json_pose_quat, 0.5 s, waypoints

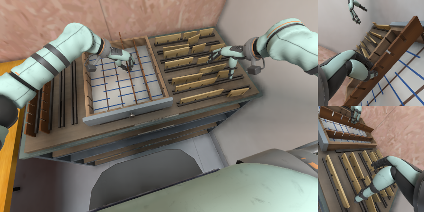R 402 -347 191, 0 0 -100, 91 42 0, 81, tips 13 -10 103, 18 89 104, 3 90 105. L 545 -20 125, 8 -12 -99, 5 99 -12, 0, tips 14 -34 104, 18 -46 106, 5 -46 105. Base. Camera 124 -21 587, 42 -15 -89, -27 -96 3
{"right": {"position": [0.402, -0.347, 0.191], "rotation": [0.000, -0.539, -0.843, 0.001], "gripper": 0.081, "thumb": [0.013, -0.010, 0.103], "index": [0.018, 0.089, 0.104], "middle": [0.003, 0.090, 0.105]}, "left": {"position": [0.545, -0.020, 0.125], "rotation": [0.040, 0.023, 0.997, -0.060], "gripper": 0.000, "thumb": [0.014, -0.034, 0.104], "index": [0.018, -0.046, 0.106], "middle": [0.005, -0.046, 0.105]}, "base": [0.000, 0.000, 0.000]}

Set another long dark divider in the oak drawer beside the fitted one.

{"left": {"position": [0.546, -0.020, 0.117], "rotation": [0.043, 0.024, 0.997, -0.058], "thumb": [0.017, -0.062, 0.088], "index": [0.016, -0.028, 0.097], "middle": [0.004, -0.037, 0.100]}}
